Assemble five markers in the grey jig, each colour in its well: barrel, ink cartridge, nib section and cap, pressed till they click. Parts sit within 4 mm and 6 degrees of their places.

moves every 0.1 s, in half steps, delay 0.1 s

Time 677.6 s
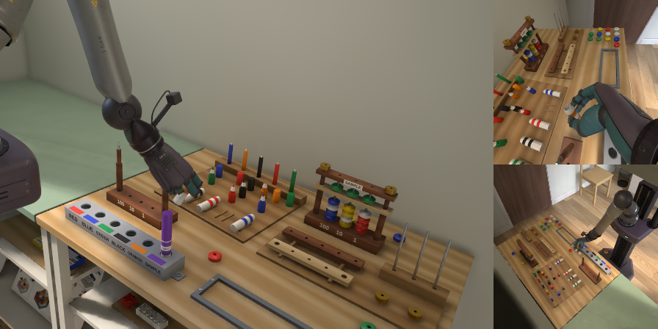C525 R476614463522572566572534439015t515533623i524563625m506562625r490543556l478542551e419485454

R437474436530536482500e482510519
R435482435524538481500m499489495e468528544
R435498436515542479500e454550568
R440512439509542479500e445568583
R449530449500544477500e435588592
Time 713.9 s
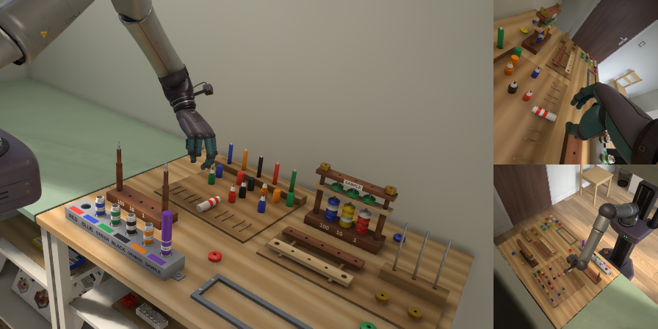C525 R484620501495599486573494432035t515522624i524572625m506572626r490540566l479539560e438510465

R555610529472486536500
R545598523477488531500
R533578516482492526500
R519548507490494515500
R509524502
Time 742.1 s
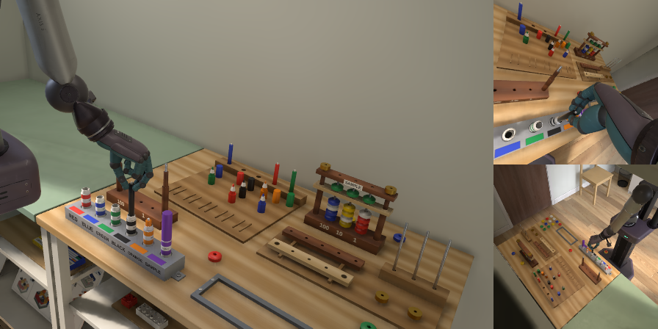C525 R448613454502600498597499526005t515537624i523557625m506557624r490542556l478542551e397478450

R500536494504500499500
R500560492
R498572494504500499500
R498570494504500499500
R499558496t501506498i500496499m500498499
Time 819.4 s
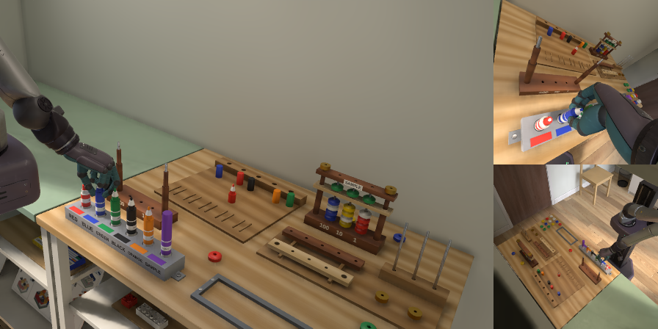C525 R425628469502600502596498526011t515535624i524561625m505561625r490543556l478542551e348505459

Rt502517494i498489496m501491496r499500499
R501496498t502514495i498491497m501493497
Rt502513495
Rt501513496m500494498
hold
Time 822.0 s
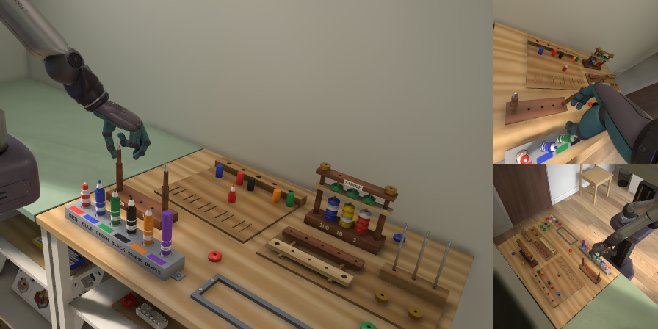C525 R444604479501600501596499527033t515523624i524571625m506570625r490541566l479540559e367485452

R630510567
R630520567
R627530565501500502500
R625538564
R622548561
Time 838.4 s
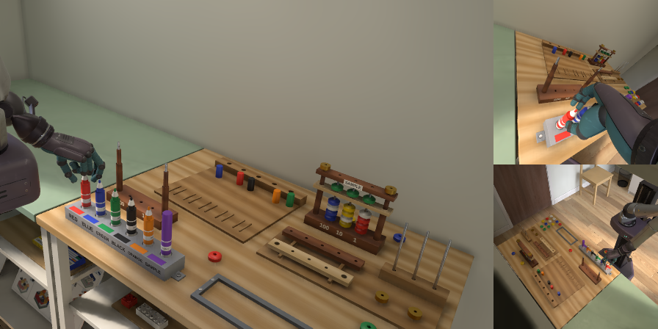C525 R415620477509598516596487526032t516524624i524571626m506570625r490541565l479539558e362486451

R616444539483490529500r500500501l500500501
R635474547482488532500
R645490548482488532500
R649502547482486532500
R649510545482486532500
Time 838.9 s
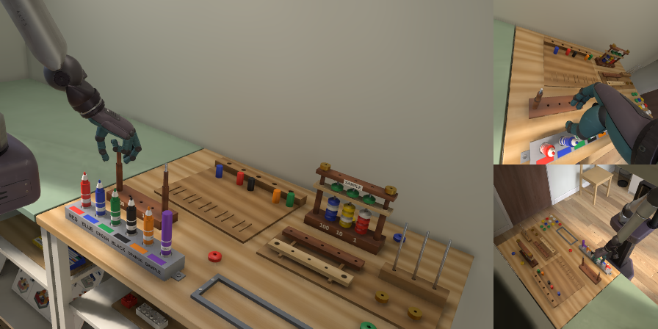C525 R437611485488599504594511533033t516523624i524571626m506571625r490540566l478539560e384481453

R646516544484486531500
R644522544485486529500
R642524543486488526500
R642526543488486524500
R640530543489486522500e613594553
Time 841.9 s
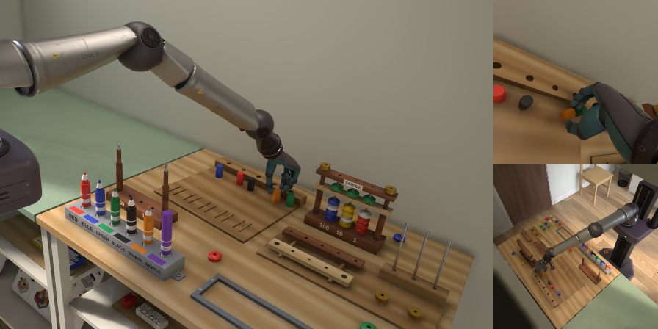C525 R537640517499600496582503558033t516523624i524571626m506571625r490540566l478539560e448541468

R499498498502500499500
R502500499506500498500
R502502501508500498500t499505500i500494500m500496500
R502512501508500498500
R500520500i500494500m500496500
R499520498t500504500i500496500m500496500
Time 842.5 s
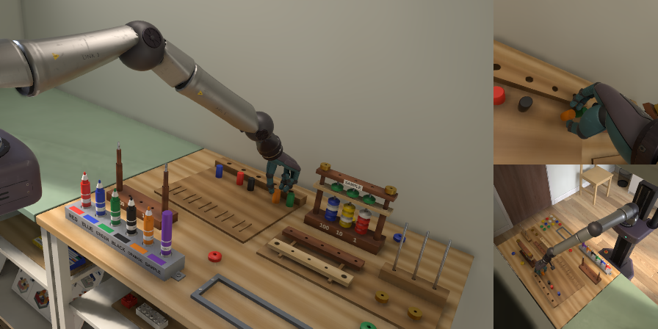C525 R538640518500600500582500558024t515527624i524566626m506568625r490540566l478539560e450541467

Rm500496500
Rt501508498i499495499m500497499l500500499
Rt500503500i500498500m500496500l501500500
Rt501511497i499493498m500495498r500500499l501500499
Rt503523491i498486495m499489496r500500497l500500497
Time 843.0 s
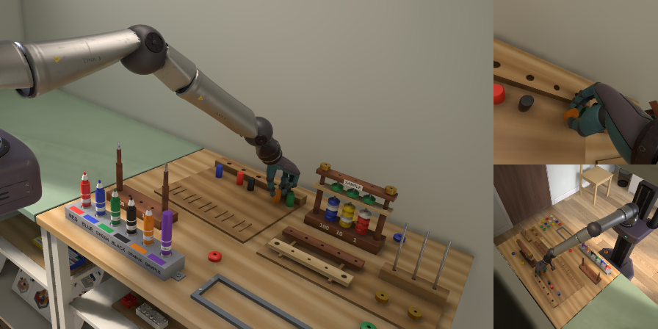C525 R538643518500600500582500558016t515532624i524562626m506563625r490540566l479539559e450542467

Rt503528488i497484494m499489494l500500497
R497494497t502518493i498489496m500493497r500500497
R486478487500502500500t502514495i498490496m500494497r500500497l501501498
R472460472500506500500t502513496i498491497m500495498l501501498
R447446450500512500500t502512496i498492497r500500497l501501498
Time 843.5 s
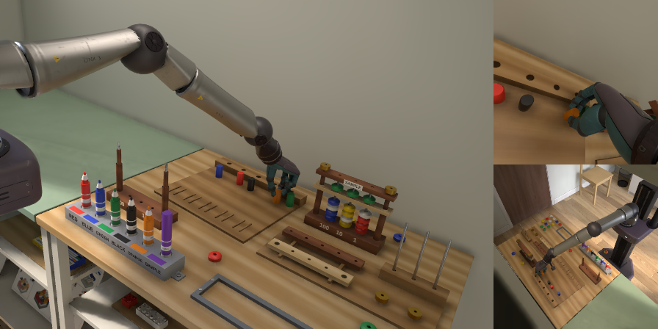C525 R537642517500600500582500557013t515533623i524561625m506562624r490540561l479540555e450538467

R425442429500516500500m500496499r500500497l500500498
R407444415498518501500t502512497l500500498
R399446409498518501500t502514496i499491497m500495498r500501498l500500498
R396450406496518501500t502517494i498489496m500493497l500501498
R398452403496518501500t503518493r499501499
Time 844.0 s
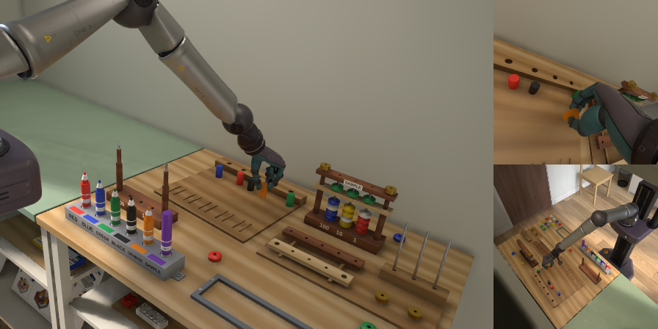C525 R522631503500600500588499548013t515533624i524561625m506562624r491541558l479540552e444511461

R397454401497520503500t503519493i498488496m500492496r499501499
R399456401499520502500t502518494m500492497l500501499e481402430
R397458401499520502500r500501499e479412429
R399460401498520501500
R397462401498520501500t503517494i498489496r500501499
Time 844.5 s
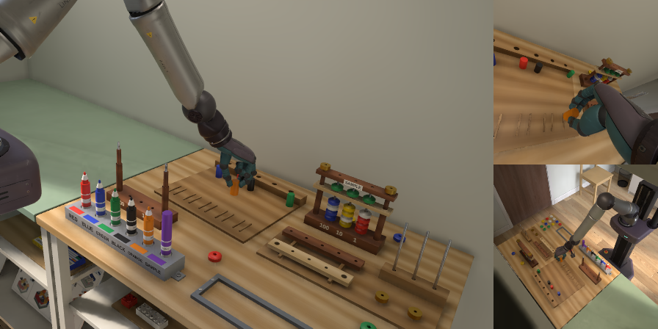C525 R502622485500600499593500536012t514533624i524560625m507561624r490542556l478542551e440491447

R397464401498520501500t503515495i498490497m499493497
R397466401498520501500t503514496i498491498m499494498
R397468401498520501500
R397472399496520501500t502513496i498491497m500495498
R397474401497518503500t501511497i498493498m500496499
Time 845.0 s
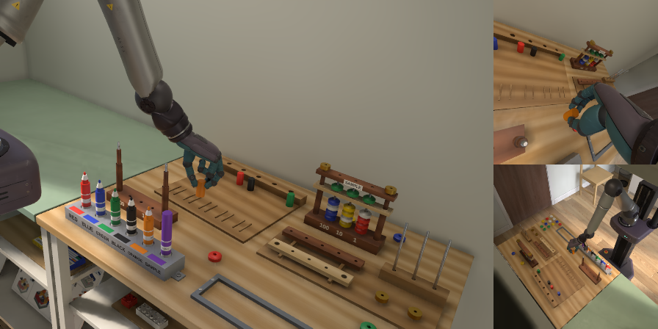C525 R481615466500600498597500523013t515533624i524560626m506561624r490543556l478542550e431479436

R400480405499518502500t501508498i499494498m500497499
R408486411499516502500t501507498i499495498m500498499
R424494425498514501500t501505498m500499499l500500501
R443498443498510501500t501504499i499496499r500500501l500499501
R466500466t501505499i499496499l501499502
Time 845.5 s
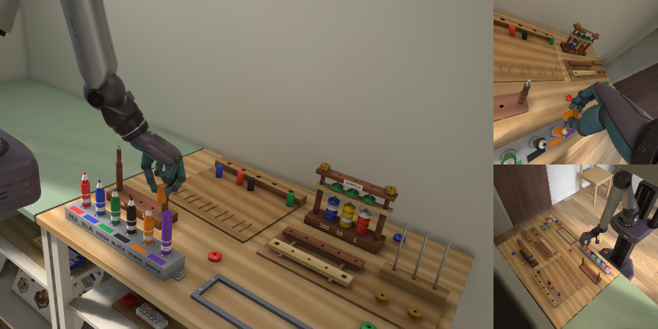C525 R463611448499600497599501511014t515532624i524560625m506562624r490543556l478542551e424473430

R483500482500504500500t501509498i499495498m500498499
Rt502511497i499494498m500497499l501500500
Rl500501499
Rt502510497r500501499
Rt501509498i498493498
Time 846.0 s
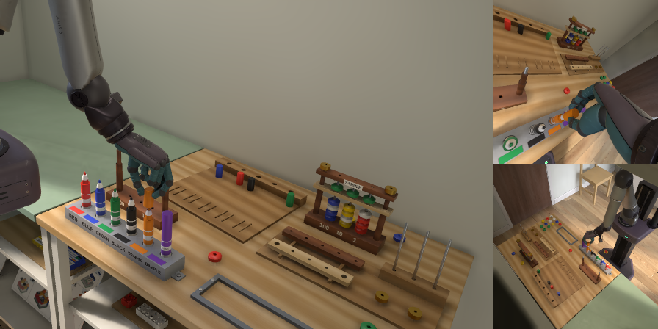C525 R460611445499600497600501509014t515533624i524561626m506562624r490543557l478542551e423473430

hold
hold
Rt502508498
Rt502507498i499494498
Ri499495498m500498499
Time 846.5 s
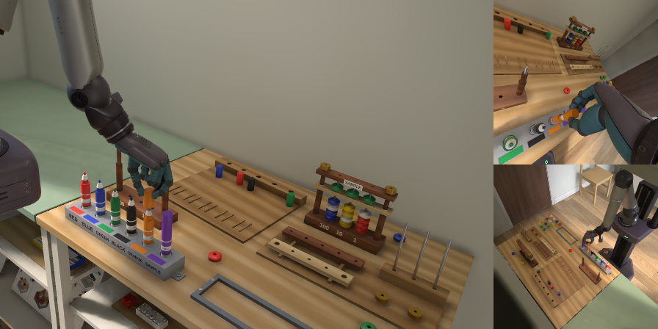C525 R460611445499600497600501509014t515532624i524560626m506561624r490543556l478542551e423473430

Rt501506499m500499500
Rt501506498i499495499r500499501l500499501
Rt501508498m500498500
hold
R501502496504500501500t501506498
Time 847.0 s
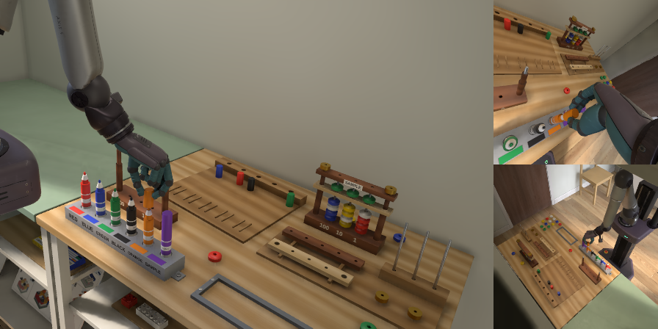C525 R460611445499600497600501509014t515532624i524561626m506562625r490542557l478541552e423473430

R502506491511500503500t500505499m500498499
R501516489515500502500t500504499i500495498m500499499r500500501l501500501
R502526491513500503500
R499534496t501505499i500497499r500499502
R499536498t501506499i499497499l500499501
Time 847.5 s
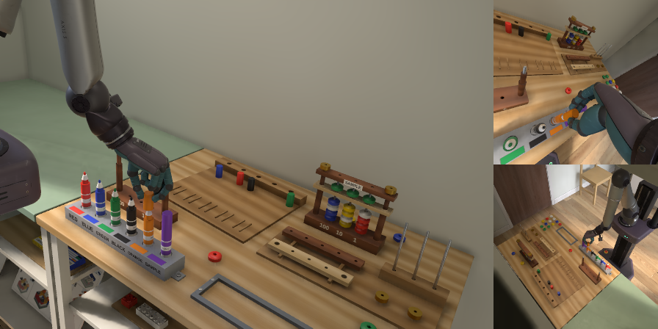C525 R460614444498600503600502509014t514531624i524560625m506562624r490542558l479541553e431476429

R498530499t502508498i499496499m500498500r499500500
R499520496l500500499
R499512496t501503499i499498499m500499499r500500499l500501499
Rt500499500i500499500m500500499r501500500
Rt500497500i500502500m500502500
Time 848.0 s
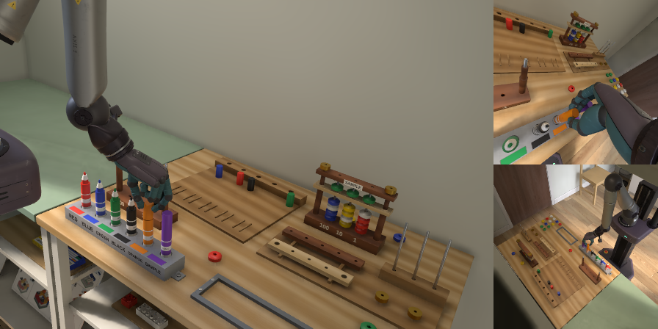C525 R460619444497600504600502509015t515532624i524561626m506562625r490542558l478541553e436480432

Rt500496500i500504500m500505500l500500501
Rt500496500i500505500m500505500
Ri500505500m500502500r500499502l500500501
Rm500501501r500498503l501498503
Rr500498503l500499503
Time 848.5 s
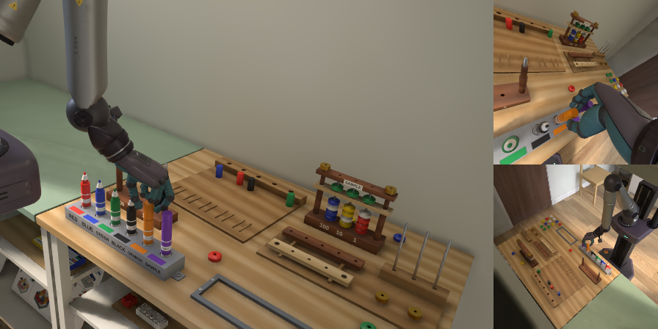C525 R460619444497600504600502509025t514527624i524566626m506566624r491541560l478541554e437480432

Rr500498503l500500503
Rr500500502l500500503
Rr499501504l501499503
hold
Rr500500502
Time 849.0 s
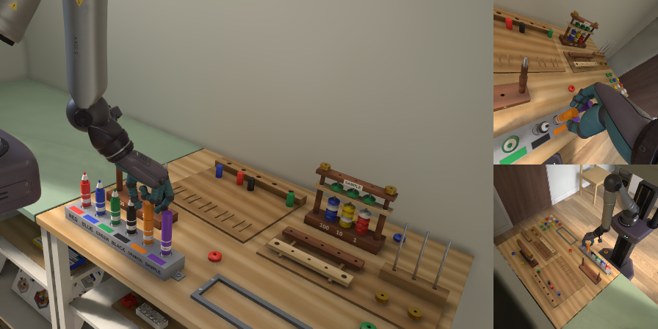C525 R460619444497600504600502509026t514526624i524567626m506567625r490540565l479539559e436480432

Rr500500501
R500496500t501496500i499503500m500504500
R507476511500496500500
R517456524500492500500i500503500
R538456556499486498500t500499500e454466481
R556470585498480499500
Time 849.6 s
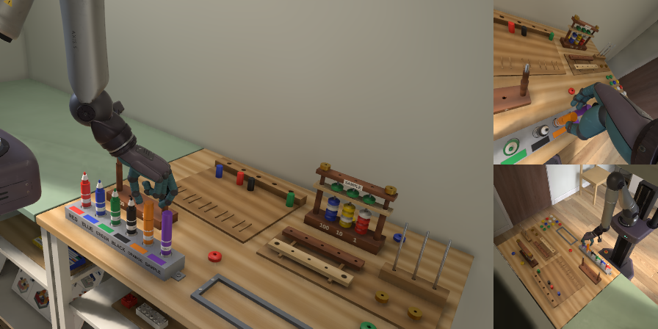C525 R462615448497600504599502512033t515523624i524571626m506571625r490540566l479539559e431476429

R570492608498476499500
R577508618498474501500
R578520620498474501500
R577528618500474500500
R577532616499474498500
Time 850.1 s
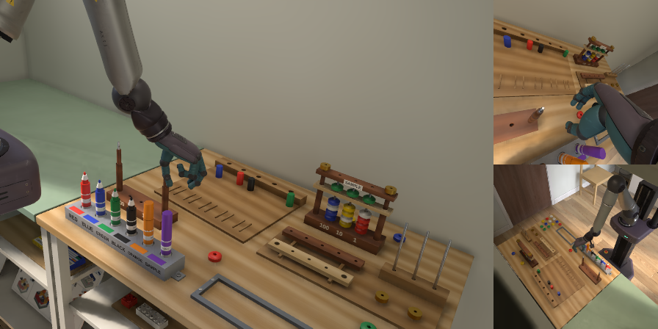C525 R477616470497600502596503529033t515522624i524571626m506571625r490540566l479539559e433481438

R577534616499474498500
R577534616499474498500
R577536616498474499500
R577538616499474498500
R577540616499474498500
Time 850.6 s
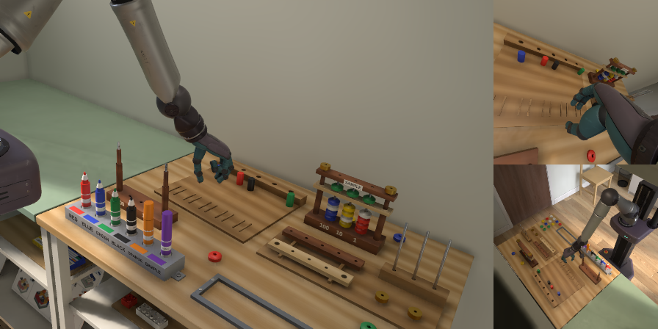C525 R492623493497600500589503546033t515522624i524571626m506571625r490540566l479539559e437494452

R576542614499474498500
R576542614499472498500
R576544614499474498500
R574544613499474498500
R570544608499476498500
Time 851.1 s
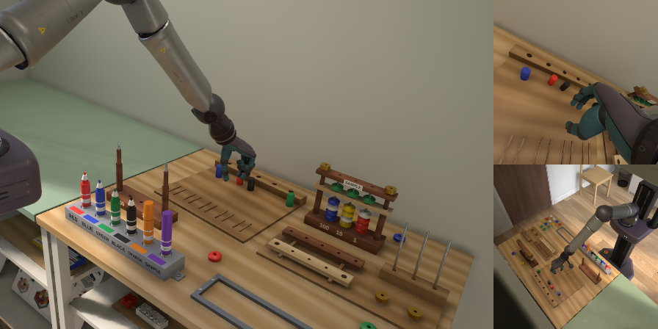C525 R508632517498600498579503561033t515522624i524571626m506571625r490540566l479539559e440514465

R564542599499478498500e513626542
R552536577499482498500
R537528554499486498500
R520518530
hold
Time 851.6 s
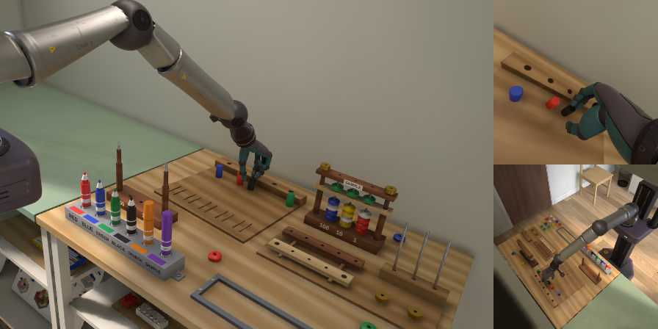C525 R518639532499600497571503571033t515522624i524571625m506571625r490540566l479539559e443533471

hold
hold
hold
R503504495501516502500
R505504497500530500500i499499500
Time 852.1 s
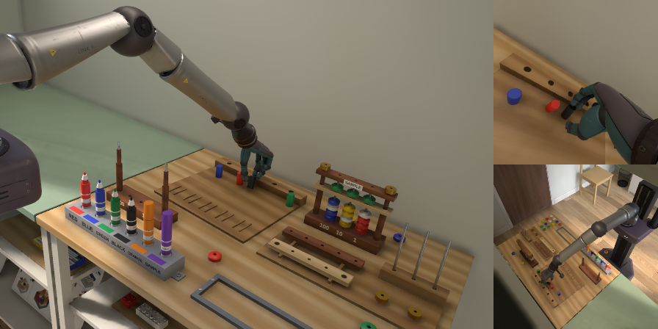C525 R518639533499600497571503570034t515522624i524571626m506571625r490540566l479539559e443535472

R506504500500542500500
R505502503498546499500
R507502502498548499500
R507502502499550498500
R507500502499550498500i500498499
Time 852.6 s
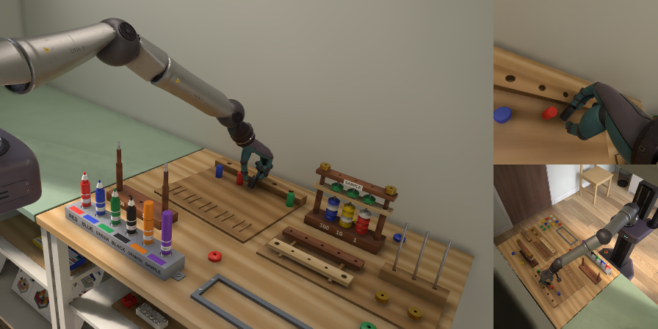C525 R520640534499600497588503547034t515522624i523571626m506571625r490540566l479539559e431545479

R507500502499548498500
R504498501499534498500
Ri500501500
hold
hold
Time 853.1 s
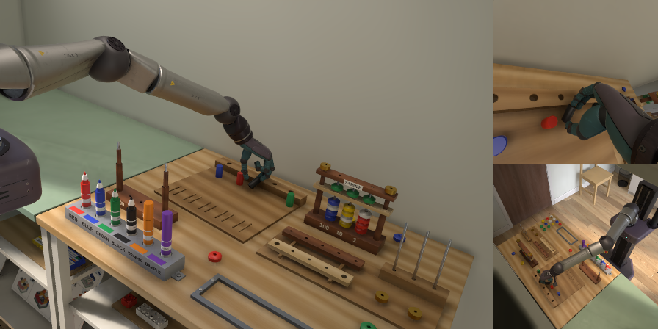C525 R521640535499600497596502526033t515522624i523570625m506571625r490540566l479539559e427552481

hold
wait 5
R503496495505514503500t500503500m500499500
R502496493509528504500t501511498i500497500m500495499r500501498l500500499
R504498491514540507500t500504499i500499500m500498499r500500499l501500500
R501498489516544506500t501511497i500495499m500494498r500500498l500500498
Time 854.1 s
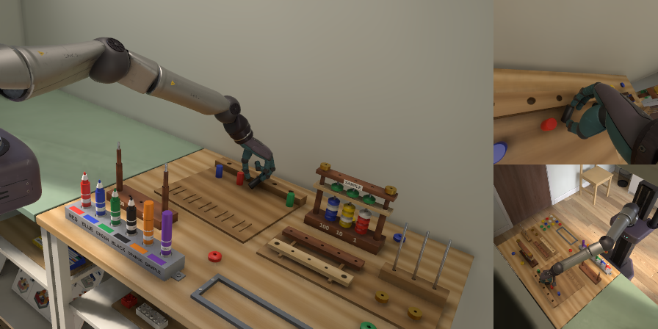C525 R521640534497600501599503515024t516530623i523569625m506568625r490540565l479539559e427553481

R501498489517544508500t499495501i501501501m500502501r500500501l500500501
R501498489517544508500l500500501
R502498491515544509500i500502501
R503500489514546507500
R503500489514546507500
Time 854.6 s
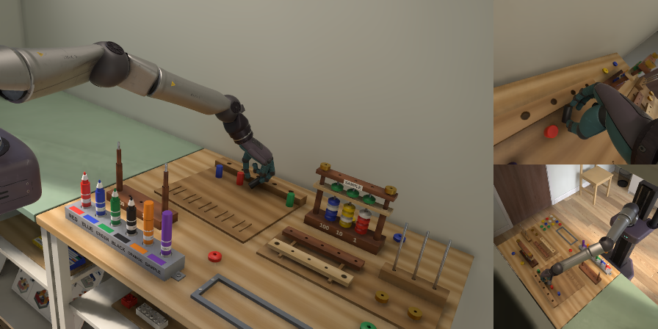C525 R521640533494599513599508485029t515525624i524569626m506569625r490540566l479539560e428556481

R501502489516546506500
R499502490517544508500
R499502490517544508500
R500502492515544509500
R500504492515544509500e518522491
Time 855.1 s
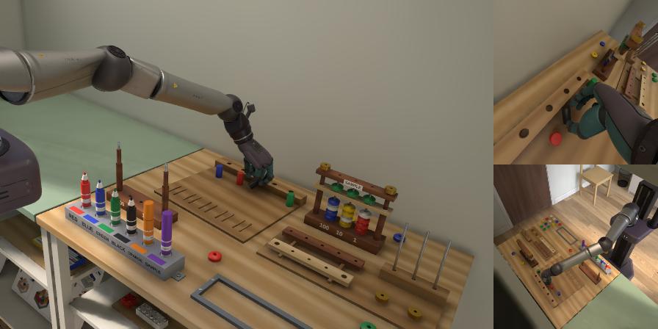C525 R521640532495597526589516457030t515525624i523569626m506569625r490540566l479539560e429557480

R500506492514544507500
R500508492516544506500
R498508492516544506500
R498508494514542507500
R498506494510532506500
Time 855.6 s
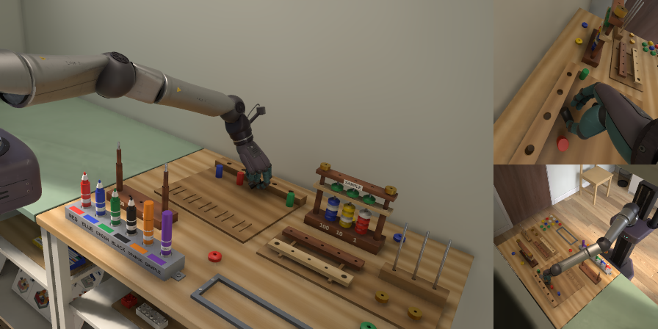C525 R522642532500593536571525435030t515525624i523569626m506569625r490540566l479539560e432561478

hold
hold
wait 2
R499498498
hold
R501500502504506501500
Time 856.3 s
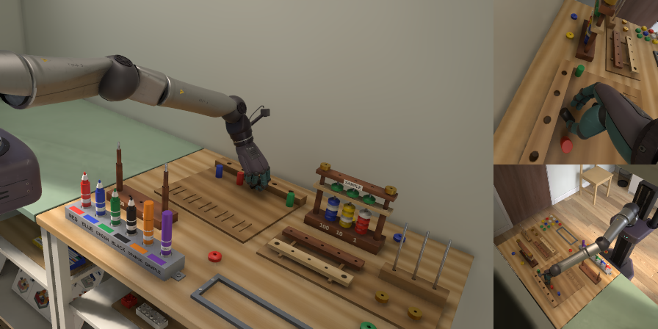C525 R522643532502592538565528430030t515525624i523569626m506569625r490540566l479539560e433561478

R500504508513516503500
R501510512518522504500
R501514512516522504500
R501514510
hold
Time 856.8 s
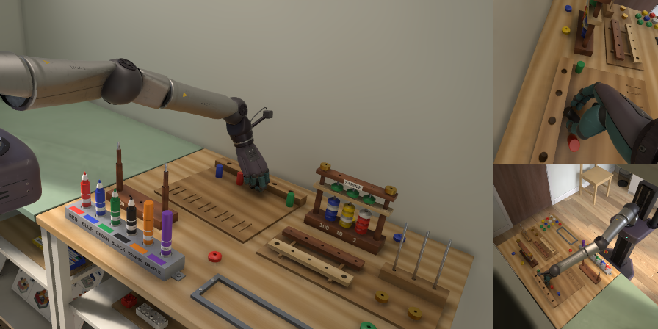C525 R522645534505589545557535425030t515525624i523569626m506569625r490540566l479539560e437564475

hold
hold
Rt500505500i500494500m500495500
hold
Rt500505500i500495500m500494500
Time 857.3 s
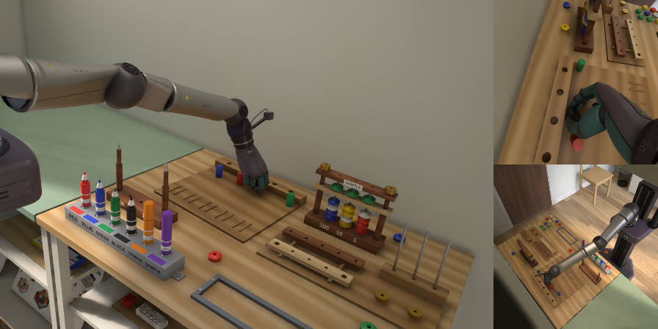C525 R522645535505589545556535425022t515528624i524565626m506566626r490540566l479539560e438564475

Rt501504499i500497499m500497499
Rt501514496i499493498m500493497r500500498l500500498
Rt502522492i499489496m500490495r500500497
Rt503531487i498484494m499486493l501500497
Rt504535484i497481493m499483492r500500497
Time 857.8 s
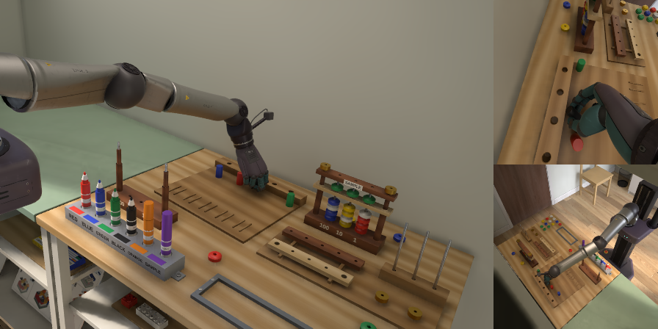C525 R522645535505589546556535425015t515532623i524562625m506563624r490540564l479539558e438564475

R499494496t505535483i497481493m499483492r500500497l501501497
R499486496
R497470495t504533484i497483493m500485493r500500497l500500498
R491450488t503529487i497485494m500486494l500500498
R488448487t502526489i498486495m500488495r500501497l500500498
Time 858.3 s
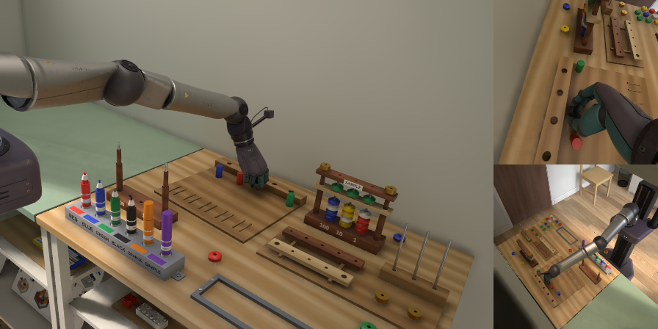C525 R522642534505589546556535425014t516533623i523562625m506562624r490540560l479540554e435561476

R490462486t502523491i499487496m500489496l500501498
Rt501521492i498489496m500490496r500501498l500501498
Rt501519493m500491496
Rt501517494i498490497m499491497r499501499l500501499
Ri499491497m499492497
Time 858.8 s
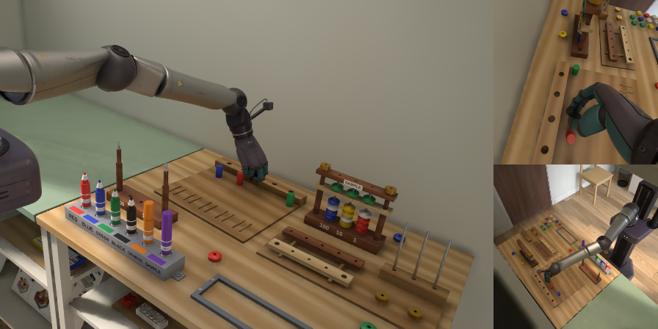C525 R521637533505589546556535425015t515532624i523562625m507563625r490541557l478541551e431556479

R499494496501500498500t502520493i499490497m499491497r499501499
R494474491508496490500r500501499
R485452483513492478500t502521492i498489496m500490496
R469432469516488469500e373428542
R454426450519486462500
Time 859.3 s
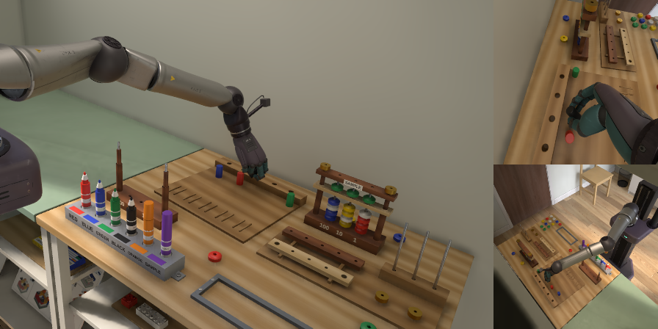C525 R519632532511586551561534429015t515532624i524562625m506563625r490543556l478542551e421549483

R441424435522488459500t502522492i498489496
R433426420524490456500m499489496
R426428408526494456500
R418434396524500456500
R411436391525506460500e511316431
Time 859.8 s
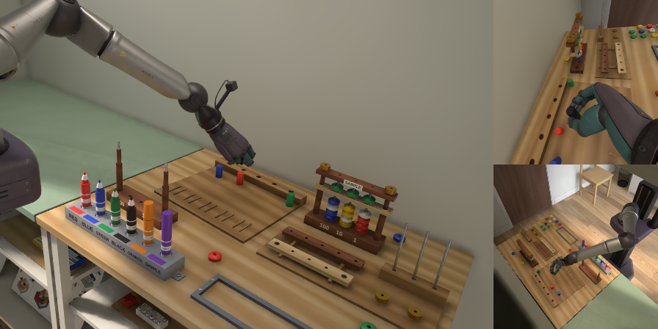C525 R507617519530570565575525439015t515532624i524561625m506562625r490543556l478542551e400524484

R405440391523510463500
R401442394522514467500
R399446399521516470500
R398452397518524474500t502521493m500491496
R399458394517530477500
